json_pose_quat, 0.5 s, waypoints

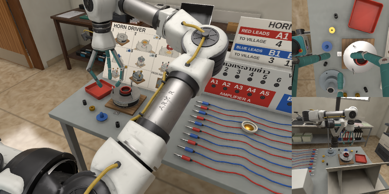R 549 5 974, 0 0 -100, 80 -60 0, 58, tips 0 -36 199, 31 18 199, -30 18 200. Base. Camera 0 -333 1385, 75 25 -61, 32 -95 0
{"arm": {"position": [0.549, 0.005, 0.974], "rotation": [0.002, -0.895, -0.446, 0.000], "gripper": 0.058, "thumb": [0.000, -0.036, 0.199], "index": [0.031, 0.018, 0.199], "middle": [-0.030, 0.018, 0.200]}, "base": [0.000, 0.000, 0.000]}

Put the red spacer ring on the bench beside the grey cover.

{"arm": {"position": [0.624, -0.025, 0.928], "rotation": [0.002, -0.896, -0.444, 0.001], "thumb": [0.000, -0.035, 0.199], "index": [0.030, 0.018, 0.199], "middle": [-0.030, 0.017, 0.200]}}
